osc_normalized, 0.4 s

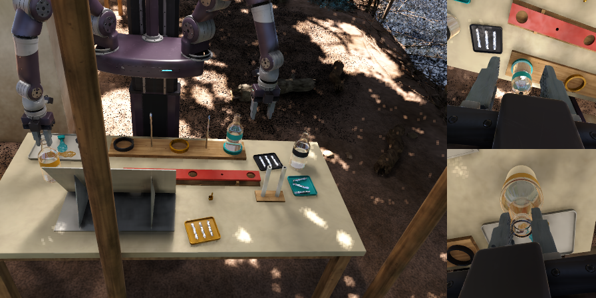R 346 -373 184, 0 1 -100, -1 -100 -1, 27. L 324 435 334, -1 0 -100, 13 -99 0, 55. Base. Camera 1457 138 1071, -77 12 -62, 7 99 10

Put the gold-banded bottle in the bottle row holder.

[0.001, -0.003, 0.031, 0.000, 0.000, 0.000, 0.99, 0.000, 0.000, 0.000, 0.000, 0.000, 0.000, -0.17, 0.000, 0.000, 0.000]
